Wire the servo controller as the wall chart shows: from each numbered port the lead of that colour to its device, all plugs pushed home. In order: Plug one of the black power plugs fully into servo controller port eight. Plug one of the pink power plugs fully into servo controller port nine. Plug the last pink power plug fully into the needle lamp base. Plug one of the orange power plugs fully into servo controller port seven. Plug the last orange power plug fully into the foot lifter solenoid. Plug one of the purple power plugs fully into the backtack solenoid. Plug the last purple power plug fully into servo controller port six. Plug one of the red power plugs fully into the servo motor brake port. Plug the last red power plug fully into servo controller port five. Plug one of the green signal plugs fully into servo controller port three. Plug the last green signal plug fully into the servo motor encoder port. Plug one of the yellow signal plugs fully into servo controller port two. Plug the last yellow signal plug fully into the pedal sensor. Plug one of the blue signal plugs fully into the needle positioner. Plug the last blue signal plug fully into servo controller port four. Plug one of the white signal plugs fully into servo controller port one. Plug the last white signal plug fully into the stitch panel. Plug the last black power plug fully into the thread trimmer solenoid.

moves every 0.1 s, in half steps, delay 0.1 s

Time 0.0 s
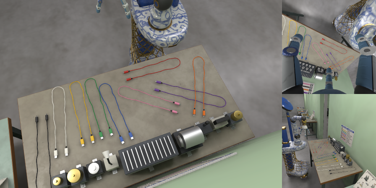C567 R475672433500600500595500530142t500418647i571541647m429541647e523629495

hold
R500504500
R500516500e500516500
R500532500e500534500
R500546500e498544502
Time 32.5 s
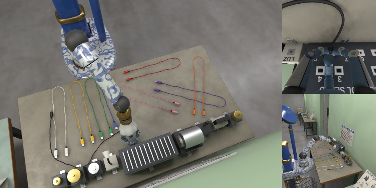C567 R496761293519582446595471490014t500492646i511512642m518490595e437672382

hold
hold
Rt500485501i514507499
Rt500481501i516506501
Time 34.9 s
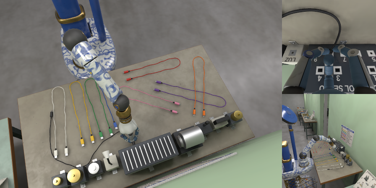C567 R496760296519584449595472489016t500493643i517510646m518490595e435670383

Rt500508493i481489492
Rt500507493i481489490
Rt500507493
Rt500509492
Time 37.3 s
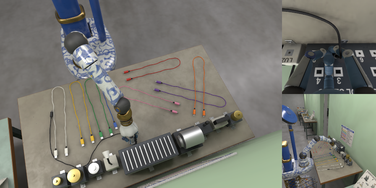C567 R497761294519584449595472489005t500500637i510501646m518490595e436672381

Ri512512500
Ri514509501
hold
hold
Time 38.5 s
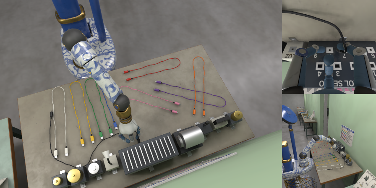C567 R496756296519584449595472490034t500480642i529516646m518490595e435670383

R478452560
R478462560
R482474552
R487486535
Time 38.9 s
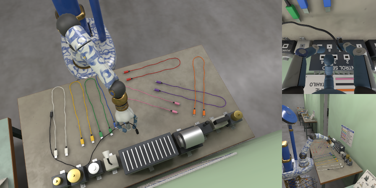C567 R491747308520583448595471490034t500480642i529516646m518490595e430662395

R494496521
R497500510
hold
R500500500
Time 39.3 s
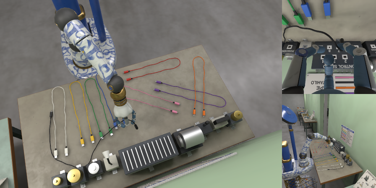C567 R490746312519584449595472490034t500480642i529516646m518490595e428659400

hold
hold
R504508502
R508518505
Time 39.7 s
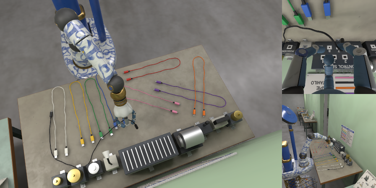C567 R490746312519584449595472489034t500480642i529516646m518490595e428659400

R515530509
R517538511
R515540511
R511536511
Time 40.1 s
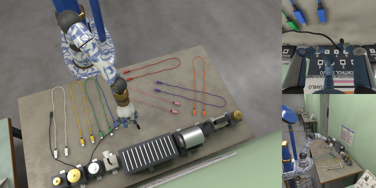C567 R493753314519584449595472489034t500480642i529516646m518490595e431661398

R501532512
R493530513
R489524513
R487518513
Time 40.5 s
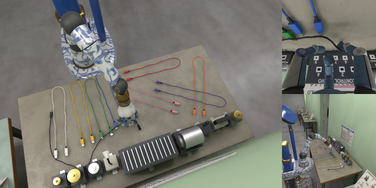C567 R493760317519584449595472489034t500480642i529516646m518490595e433661397

R489510511
R494506506
hold
hold
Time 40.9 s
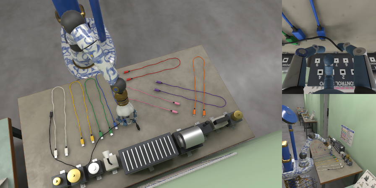C567 R491762319519584449595472490034t500480642i529516646m518490595e434661398

hold
R498500500i519512500
Ri527516501
Ri525515500
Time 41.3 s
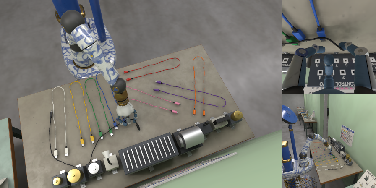C567 R491762319519584449595472489041t500480642i538522647m518490595e434661398

hold
hold
hold
hold
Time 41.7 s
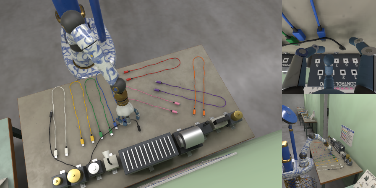C567 R491762319519584449595472489056t500480642i557533647m518490595e434661398

Rt500501499
hold
Rt500501499
Rt500501499
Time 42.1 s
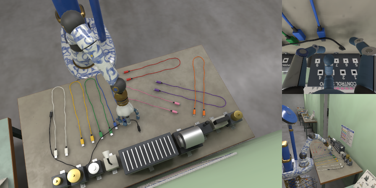C567 R491762319519584449595472489055t500481641i558534647m518490595e434661398

hold
R500496500t500498496i479488497m491505516
R500486500t500496492i462478486m464521536
R500474500m464521534
R500468502
R502468500502500502500
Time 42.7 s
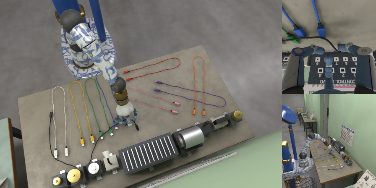C567 R491759319519584449595472489024t500478633i525515637m493504626e432660399

R510476493508500505500
R519488489519498507500
R525500486527496508500
R529508486529496510500
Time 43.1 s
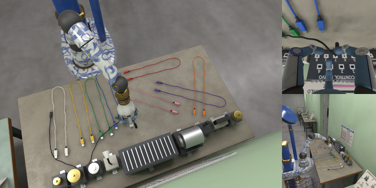C567 R493754318517588455596475488030t500477632i520512633m481511632e431661397

R531512486529498512500
R533516487531498512500
R531522486531496512500
R529526486529496510500
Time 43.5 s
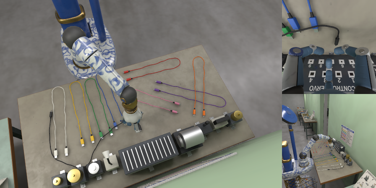C567 R499757316510596475598486486030t500477632i520512633m480511632e436670383

R521524490521498508500
R512520495510500505500
R504512498504500502500
hold
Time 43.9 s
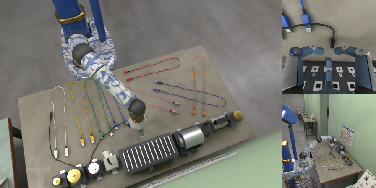C567 R504762314504600491599495486030t500477632i520512633m480511632e443682373

hold
hold
hold
Rm510494503
Rm511494503
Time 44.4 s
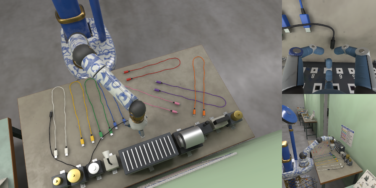C567 R504763314504600492599495486030t500477632i520512633m480511632e443682373

Rm519489485
Rm519489483
Rm517490482
Rm513492480
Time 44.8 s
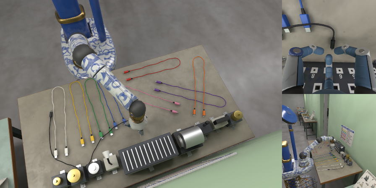C567 R504762314504600492599495486015t500477632i520512633m499500624e443682373

Rm512493479
Rm510495481
Rm506497489
hold
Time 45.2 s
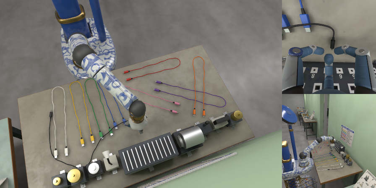C567 R504762314504600492599495486026t500477632i520512633m515491601e443682373

hold
R497490514494500496500m479512528
R494480527486500495500m467519535
R494476531477502492500e470444548
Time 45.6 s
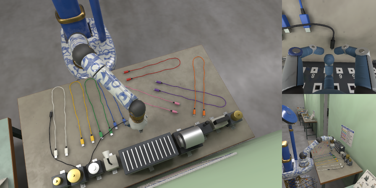C567 R504762315505599490599494486026t500477632i520512633m515492602e442680374

R498482524471502488500m477513514
R499490518469502486500
R503496514467502486500
R504508504467502488500
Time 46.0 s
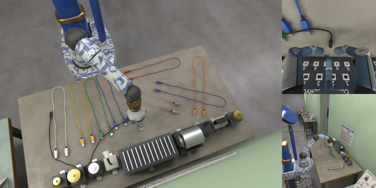C567 R503758319512595470598483487028t500477632i520512633m482510632e436669386

R506520500469500488500
R508528493477500492500
R507530491488500495500
R503522492
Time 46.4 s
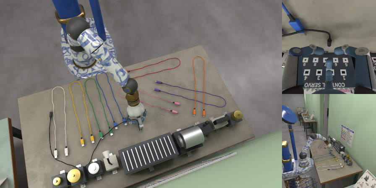C567 R505761319519585451596473491030t500477632i520512633m480511632e439665394

hold
hold
hold
Rm510494503
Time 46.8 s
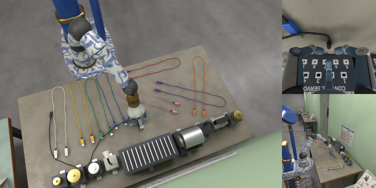C567 R505764318520584449596472492030t500477632i520512633m480511632e441666393

Rm511494503
Rm518489485
Rm519489483
Rm517490482
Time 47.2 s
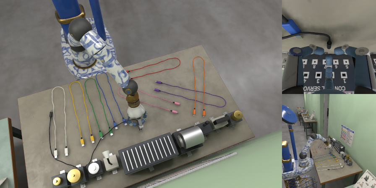C567 R505764318520584449596472492018t500477632i520512633m495502627e441666393

Rm514492480
Rm512493479
Rm510494481
hold
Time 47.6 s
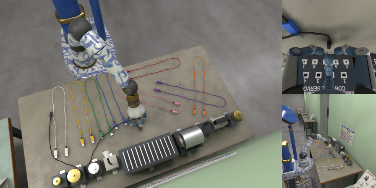C567 R505764318520584449596472492024t500477632i520512633m512493606e441666393

Rm503498495
hold
hold
R502506494
R503512488
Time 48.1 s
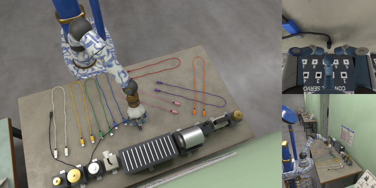C567 R505764318520584449596472492028t500477632i520512633m517489596e441666393

R505520486
R503522492
R502522496
R500518498
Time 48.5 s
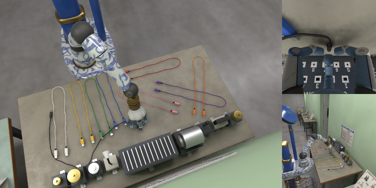C567 R506768315520584450596472492028t500477632i520512633m517489596e443668391

hold
hold
hold
hold
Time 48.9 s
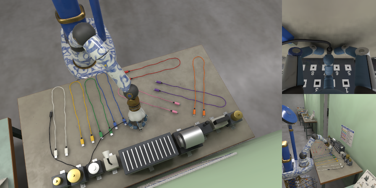C567 R506770315520584449596472492028t500477632i520512633m517489596e444669390

R500502500
hold
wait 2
Rt500511507i489493503
Rt500515508
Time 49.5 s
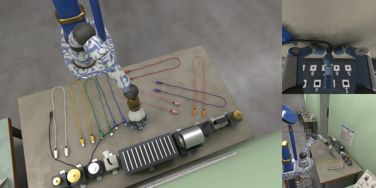C567 R506771315520584449596472492027t500478633i519511633m517489596e444669390

Rt500509508i487492499
R500504500t500513502i484490493
Rt500519497i484487491
Rt500524490
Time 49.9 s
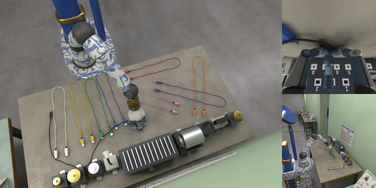C567 R506770315520584449596472492014t500491642i511512639m517489596e444669390

Rt500525484i486484489
Rt500517488
Rt500509492
Rt500501496
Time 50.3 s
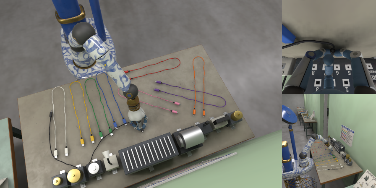C567 R506770315520584449596472492013t500497642i510517640m517489596e444669390

Rt500494498
hold
R498506500500500500500t500507499i491486499
Rt500519494i485483487
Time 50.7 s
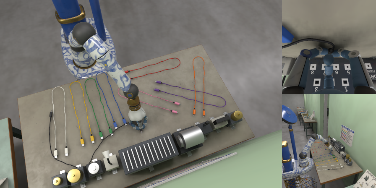C567 R506770315520584449596472492014t500489641i507512638m517489596e444669390

Rt500527489i486477483
Rt500530482i487476481
Rt500532476
Rt500527480
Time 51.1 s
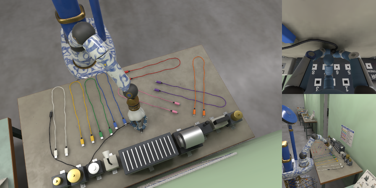C567 R506770315520584449596472492012t500498643i506519640m517489596e444669391

Rt500521484
Rt500514489
hold
hold
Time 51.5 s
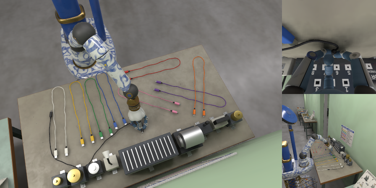C567 R506770315520584449596472492012t500499642i506520640m517489596e444669390

hold
R498494502
R496482506
R492470521
R486460531
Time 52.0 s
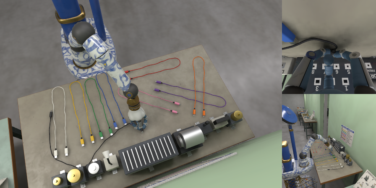C567 R506769316520584449596472492013t500497643i506519640m517489596e443668391

R490446521500498500500
R492436501498496500500
R491428481498494500500
R485424467498490500500
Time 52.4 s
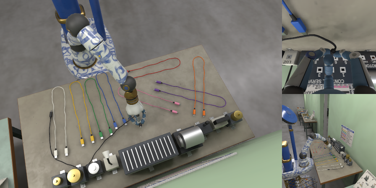C567 R504760320521583449596472493013t500497643i507518640m517489596e437663397

R477432456498484500500
R466444450496480500500
R450474452496478498500
R443502460498478498500
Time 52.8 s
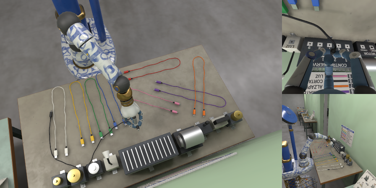C567 R499743311526582450596472505013t500497643i507518640m517489596e429661396

R454516477498484500500
R475516494
hold
R496504500
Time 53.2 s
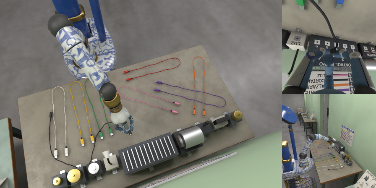C567 R490745306532581452595472516013t500497643i507518640m517489596e422661393

hold
hold
hold
R505520492504500500500
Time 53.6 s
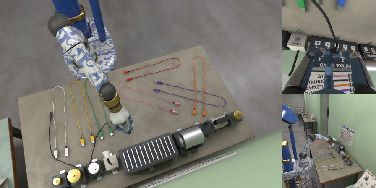C567 R490745306532581452595472516013t500497643i507518640m517489596e421661394

R511542481508500501500
R514558473510500503500
R516560473508502503500
R514554471
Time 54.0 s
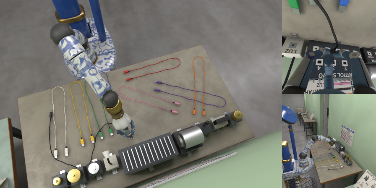C567 R492755302531585456595472514013t500497643i507518640m517489596e423666386

R514540471502500500500
R510522473
R506508477
R505502486
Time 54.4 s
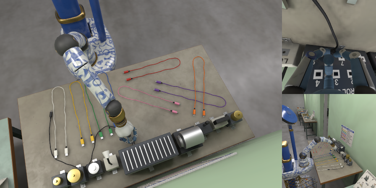C567 R494762296530586458595473513013t500497643i507518640m517489596e427672378

R503498492
R502500496
hold
hold
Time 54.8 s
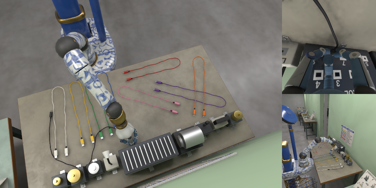C567 R495762294530585458595473513013t500497643i507518640m517489596e427674376

R500498500
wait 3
R500498502492504499500
R500496502486506495500
R500496500
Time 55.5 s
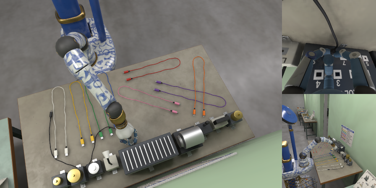C567 R495762294530584455595472512013t500497643i507518640m517489596e428673377

R500498494
R501500492
R503498492498500500500
R505500488
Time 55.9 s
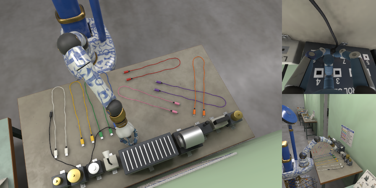C567 R495762293531582452595471512013t500497643i507518640m517489596e429672379

R505500484
R505500484
hold
hold
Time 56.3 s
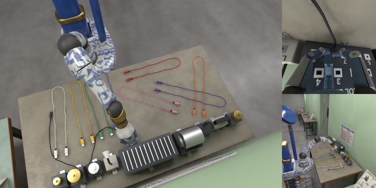C567 R496762292531582451595472512013t500496644i509516640m517489596e430673378

hold
R505500492500510500500
R506500494500518500500
R506500496498520498500
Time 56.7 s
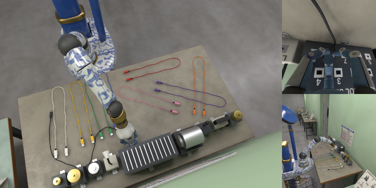C567 R496761292530582451595471510013t500496644i510515641m517489596e431673378

R506500496498520498500
R506500496500522500500
R506500496500520500500
R504500496500512500500
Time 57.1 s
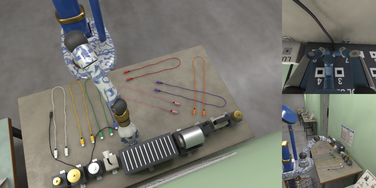C567 R496761292522582447596471496013t500496644i511515641m517489596e437672382

hold
hold
Rt500491504i494490493
Rt500477504i517506501
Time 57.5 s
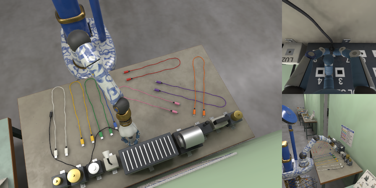C567 R496761292520582446595471491013t500496644i511514641m517489596e439672383

Rt500481501i520504502
R500502498t500483499i523508504
Rt500504497i509503504
Rt500512497i498499503
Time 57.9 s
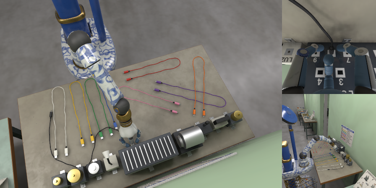C567 R496762291520582446595471491035t500476647i526516642m517489596e439672383

Rt500514497i492497503
Rt500508497i493496501
Rt500504498
hold
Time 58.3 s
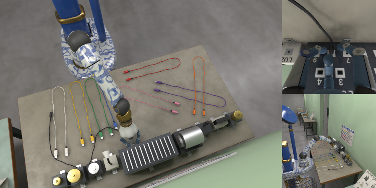C567 R496762292520582446595471491027t500487643i527516646m517489596e439672383

hold
R497498510502502500500
R495498518506500500500
R496498522506500502500
